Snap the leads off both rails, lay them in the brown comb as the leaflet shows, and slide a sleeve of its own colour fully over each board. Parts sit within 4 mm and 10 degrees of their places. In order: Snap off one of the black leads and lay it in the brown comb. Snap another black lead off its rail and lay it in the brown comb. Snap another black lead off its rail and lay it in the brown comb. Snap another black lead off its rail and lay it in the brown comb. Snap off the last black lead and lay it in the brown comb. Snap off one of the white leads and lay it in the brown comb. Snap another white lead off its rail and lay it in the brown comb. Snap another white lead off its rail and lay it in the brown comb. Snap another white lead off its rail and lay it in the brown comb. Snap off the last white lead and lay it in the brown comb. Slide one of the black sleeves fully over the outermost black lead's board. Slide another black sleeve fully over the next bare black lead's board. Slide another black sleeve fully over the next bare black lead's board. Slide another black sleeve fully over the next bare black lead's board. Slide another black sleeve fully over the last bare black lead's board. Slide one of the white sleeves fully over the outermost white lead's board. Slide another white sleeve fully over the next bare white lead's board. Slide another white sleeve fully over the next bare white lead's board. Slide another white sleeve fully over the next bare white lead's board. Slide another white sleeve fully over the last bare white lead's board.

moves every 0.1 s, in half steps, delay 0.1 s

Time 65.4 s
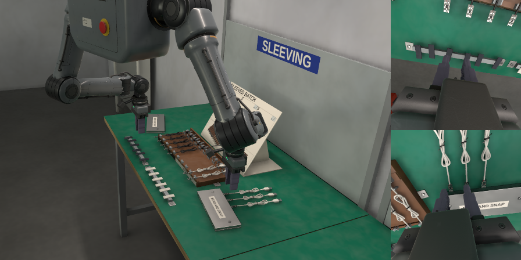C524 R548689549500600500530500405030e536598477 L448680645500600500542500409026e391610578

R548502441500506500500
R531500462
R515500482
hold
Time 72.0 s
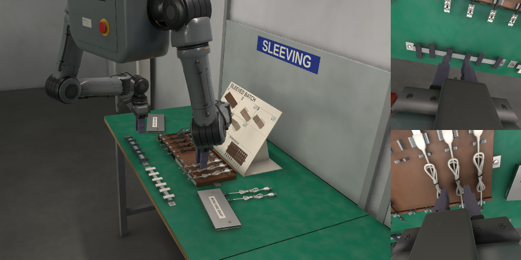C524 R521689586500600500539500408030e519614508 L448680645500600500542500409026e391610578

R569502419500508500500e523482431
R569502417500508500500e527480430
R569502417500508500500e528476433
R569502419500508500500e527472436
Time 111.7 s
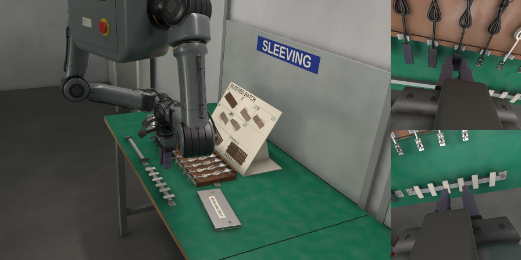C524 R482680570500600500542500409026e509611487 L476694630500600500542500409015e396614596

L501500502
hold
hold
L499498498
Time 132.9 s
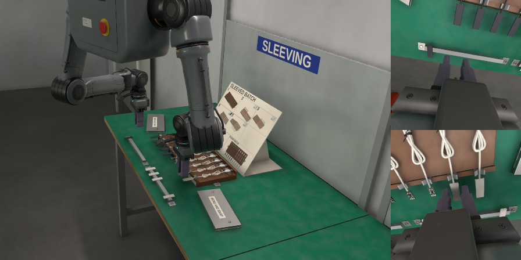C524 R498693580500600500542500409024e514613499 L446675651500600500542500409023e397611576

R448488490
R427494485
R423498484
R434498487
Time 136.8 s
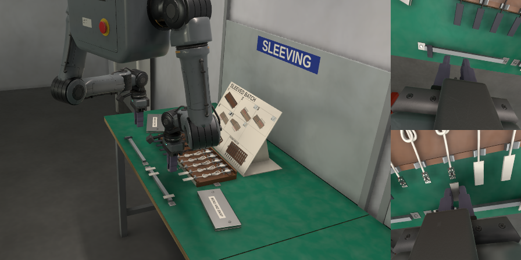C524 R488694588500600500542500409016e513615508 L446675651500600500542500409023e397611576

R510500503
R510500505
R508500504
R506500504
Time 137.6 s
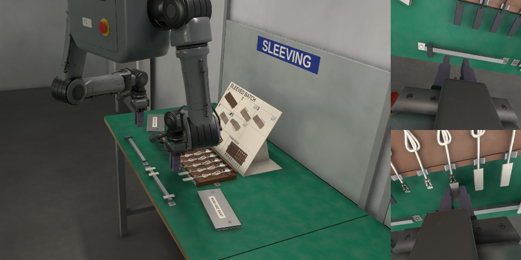C524 R490695589500600500542500409016e514615509 L446675651500600500542500409023e397611576

R513500506
R515498507
R515500507
R512500504
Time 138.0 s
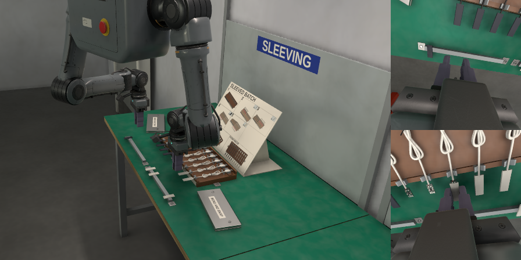C524 R493695590500600500542500409016e513615510 L446675651500600500542500409023e397611576

R510500503
R503500501
R500500500
hold
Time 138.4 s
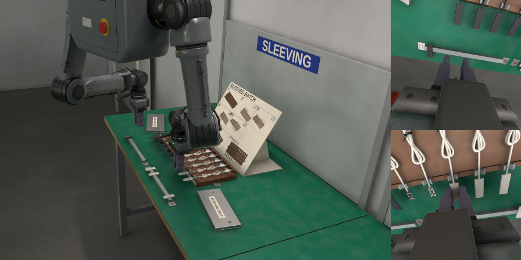C524 R494694591500600500542500409015e513615510 L446675651500600500542500409023e397611576

hold
R500500500500500500510
R500500500500500500508
hold
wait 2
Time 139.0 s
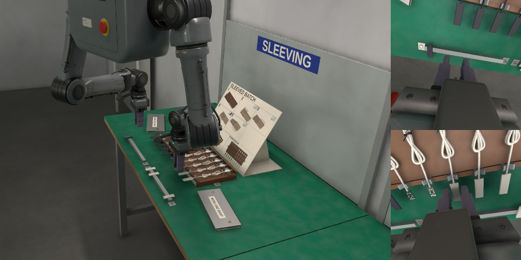C524 R494694591500600500542500409025e513615510 L446675651500600500542500409023e397611576

hold
R498494501
R496482499
R477480495
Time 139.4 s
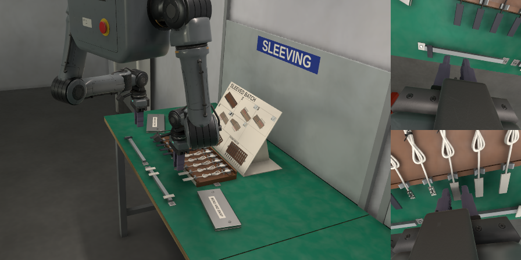C524 R494693591500600500542500409023e512615509 L446675651500600500542500409023e397611576

R447488487
R426494483
R422498482
R436498486
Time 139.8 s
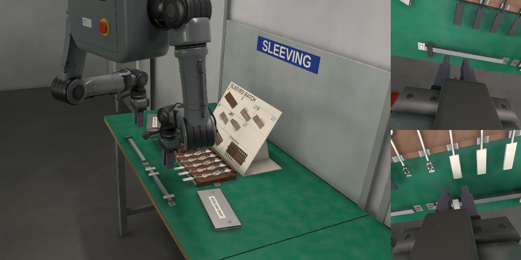C524 R479691587500600500542500409023e510615508 L446675651500600500542500409023e397611576

R456500490
R475500494
hold
hold
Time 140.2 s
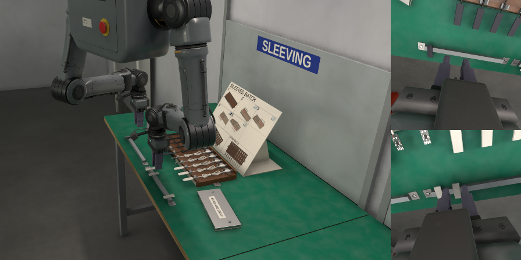C524 R473691586500600500542500409023e510615508 L446675651500600500542500409023e397611576

hold
R492510496
R485520493
R485528493e517500518
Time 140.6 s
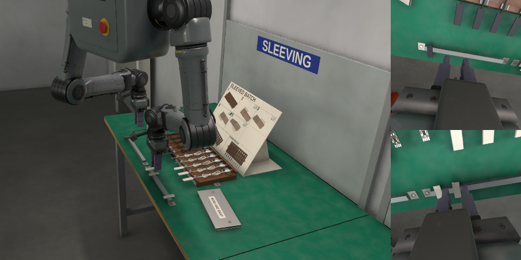C524 R471693585500600500542500409023e511615509 L446675651500600500542500409023e397611576

R485532494
R493524498
R497516499
R500508500
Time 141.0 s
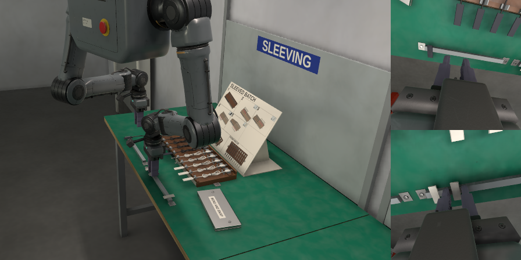C524 R469698584500600500542500409023e513615513 L446675651500600500542500409023e396611576

hold
hold
R500502500500500500477
hold
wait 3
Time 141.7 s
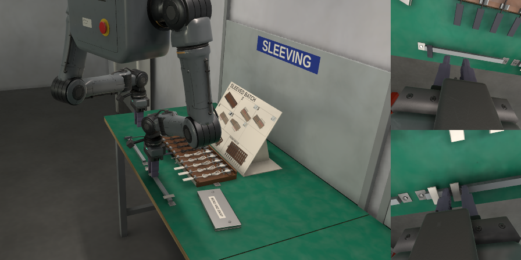C524 R469698584500600500542500409016e513615513 L446675651500600500542500409023e397611576

hold
hold
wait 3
R501488502
R504474507
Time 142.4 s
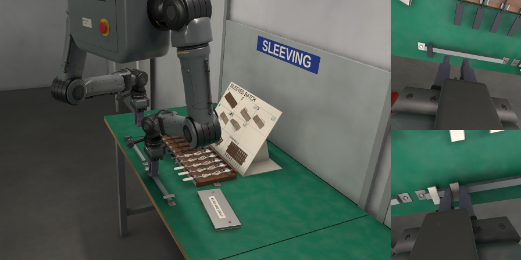C524 R469697584500600500542500409016e513615512 L446675651500600500542500409023e397611576

R523478530
R540490554
R545496557 L501500502
R543498540
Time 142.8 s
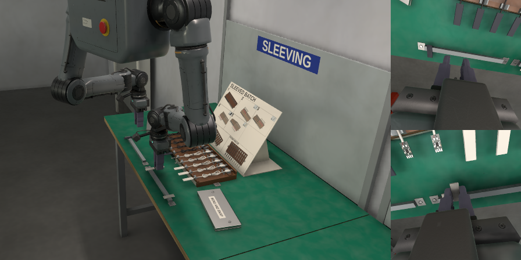C524 R477694594500600500542500409016e510616516 L446675651500600500542500409023e397611576

R538502525
R531502517
R518500509e507498508
Re506498506
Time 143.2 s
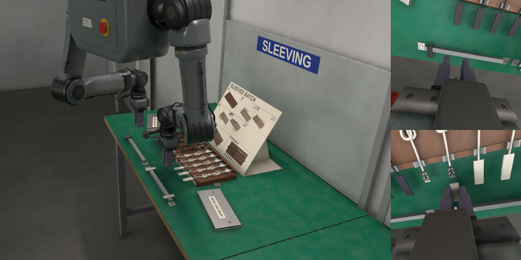C524 R483694598500600500542500409016e510616518 L446675651500600500542500409023e396611576

R500500500
hold
hold
R504500501
R510500503
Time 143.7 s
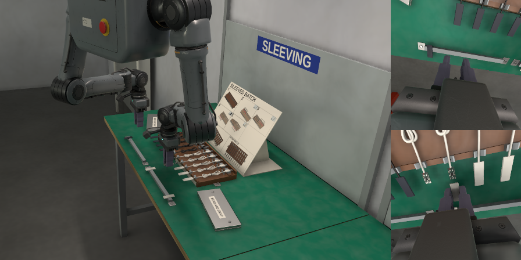C524 R483694598500600500542500409016e511616519 L446675651500600500542500409023e396611576

R510500505
R508500506
R508500504
hold
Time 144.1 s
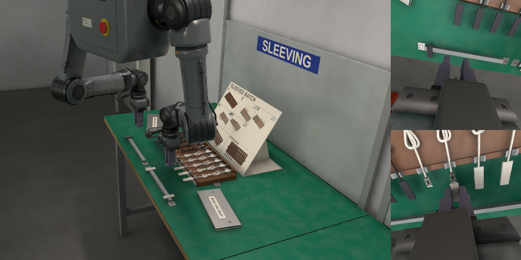C524 R485694599500600500542500409016e511616519 L446675651500600500542500409023e396611576

R502502499
R503502501
R508500504
R513500506
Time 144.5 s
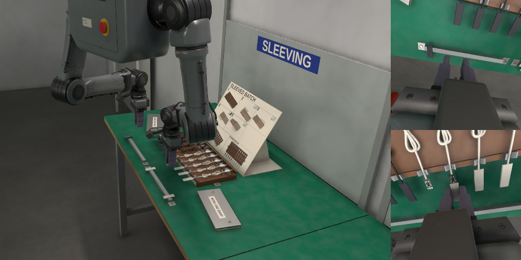C524 R486695599500600500542500409016e511615519 L446675651500600500542500409023e396611576

R515500507
R515500507
R513500506
R510500503
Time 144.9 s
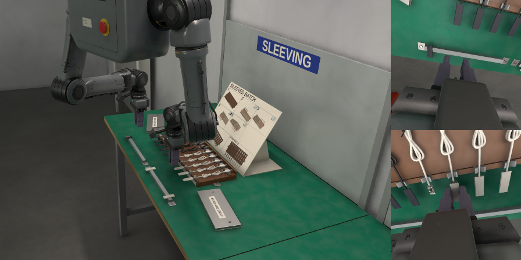C524 R489695601500600500542500409016e512615520 L446675651500600500542500409023e396611576

R503500501
R500500500
hold
hold
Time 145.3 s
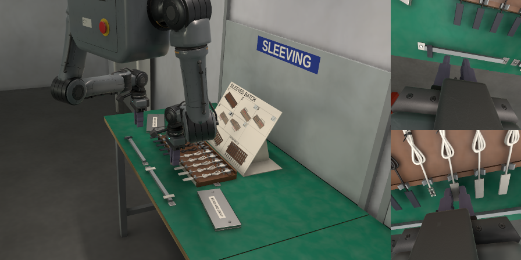C524 R490695601500600500542500409016e512615520 L446675651500600500542500409023e396611576

R500500500500500500510
R500500500500500500508
hold
hold
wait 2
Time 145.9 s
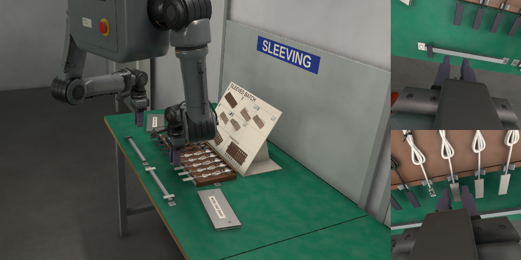C524 R490695601500600500542500409024e512615520 L446675651500600500542500409023e396611576

R498494501
R496482499
R477480493
R447488487
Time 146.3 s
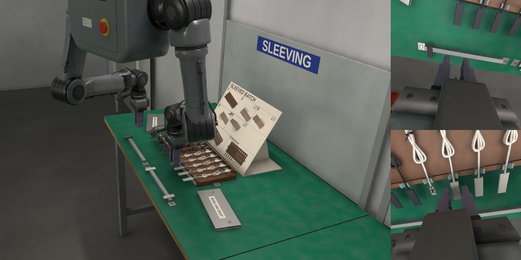C524 R489692601500600500542500409024e509616519 L446675651500600500542500409023e396611576

R426494483
R422496482
R435498482
R456500488
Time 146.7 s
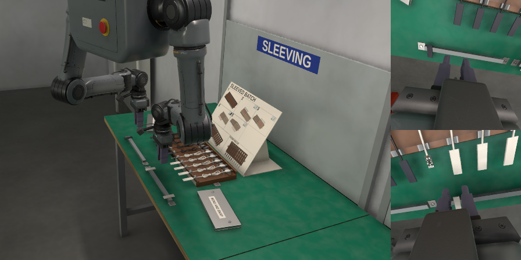C524 R473691597500600500542500409024e507616518 L446675651500600500542500409023e396611576

R475500494
hold
hold
R500500500
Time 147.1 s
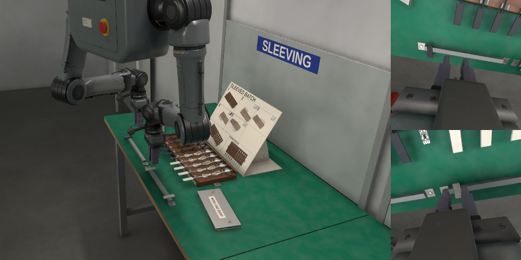C524 R469691595500600500542500409024e506616518 L446675651500600500542500409023e396611576

hold
R495506498
R489514493
R485524493
R487530494
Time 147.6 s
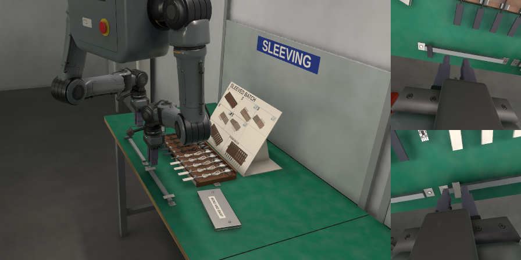C524 R467693594500600500542500409024e507616519 L446675651500600500542500409023e396611576

R490528495e512498515
R495520498
R500512500
hold
